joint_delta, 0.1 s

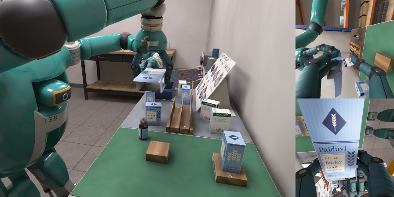R joints 119 42 -66 80 -68 95 69, 486 7 264, -5 20 -98, -100 -1 5, 64, tips 0 -55 147, 12 26 150, -12 26 150. L joints 91 81 -78 109 1 43 84, 456 71 238, -3 -98 -18, 2 18 -98, 30, tips 0 24 145, 12 -23 147, -12 -22 146. Torso joints 445. Base. Camera 599 -563 411, -19 92 -35, 98 21 1

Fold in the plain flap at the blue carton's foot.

R500500500501501500500485t500508501i500494499m500493498 L508479498481495497507501t500500500i500500500m500500500 B500500500
